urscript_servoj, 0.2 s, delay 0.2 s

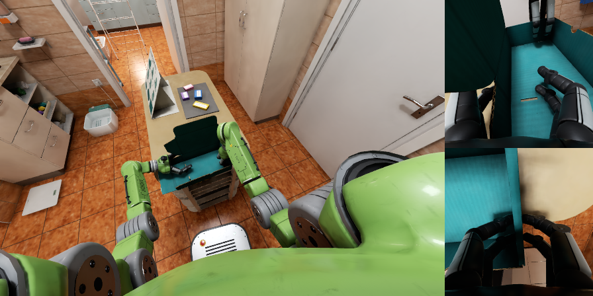R joints -10 -24 69 58 132 129 -133, 459 -139 893, 1 -3 -100, 10 -99 3, 9, tips 18 -13 144, 18 12 143, -18 14 144, -18 -11 142. L joints 16 -1 34 47 108 -114 14, 513 76 897, 14 -93 -33, -98 -8 -21, 60, tips 18 38 147, 18 -38 147, -18 -38 147, -18 38 146. Torso joints 771. Base. Head -14 57. Camera 98 -17 1605, 53 -13 -84, -24 -97 0
servoj([-0.1727, -0.4175, 1.2071, 1.0081, 2.3001, 2.2508, -2.3136]) # right
rq_move(237) # right
set_thumb([0.018, -0.013, 0.144]) # right
set_index([0.018, 0.012, 0.143]) # right
set_middle([-0.018, 0.014, 0.144]) # right
set_ring([-0.018, -0.011, 0.142]) # right
servoj([0.2753, -0.0200, 0.5919, 0.8289, 1.8781, -1.9965, 0.2394]) # left
rq_move(134) # left
set_thumb([0.018, 0.038, 0.147]) # left
set_index([0.018, -0.038, 0.147]) # left
set_middle([-0.018, -0.038, 0.147]) # left
set_ring([-0.018, 0.038, 0.146]) # left
set_torso([0.771])
set_base([0.000, 0.000, 0.0000])
set_head([-0.2447, 0.9933])

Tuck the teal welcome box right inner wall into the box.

servoj([-0.1519, -0.4557, 1.2496, 1.0480, 2.2773, 2.3338, -2.2226]) # right
rq_move(181) # right
set_thumb([0.018, -0.026, 0.145]) # right
set_index([0.018, 0.027, 0.146]) # right
set_middle([-0.018, 0.027, 0.146]) # right
set_ring([-0.018, -0.026, 0.145]) # right
servoj([0.2729, -0.0194, 0.5761, 0.8289, 1.8618, -1.9800, 0.2005]) # left
rq_move(140) # left
set_index([0.018, -0.035, 0.147]) # left
set_ring([-0.018, 0.042, 0.148]) # left
